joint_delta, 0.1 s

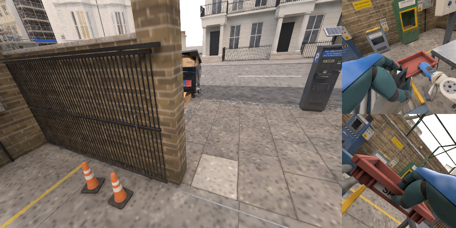R joints 120 32 -112 105 41 -72 122, 648 41 156, 56 -3 -83, 83 -5 56, 4, tips 15 37 124, 22 55 124, 5 56 125. L joints 121 94 -82 111 113 -68 57, 501 195 373, 0 -44 -90, -100 0 0, 51, tips 16 -13 124, 21 -78 125, 4 -82 125. Torso joints 463. Base. Camera -668 -1368 1051, 40 -81 -43, -91 -41 -8

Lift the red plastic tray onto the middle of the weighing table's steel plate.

R501499500501498497502496t503522491i499488495m500491495 L500501500500500499500485t501484498i500510499m500506499 B500437499
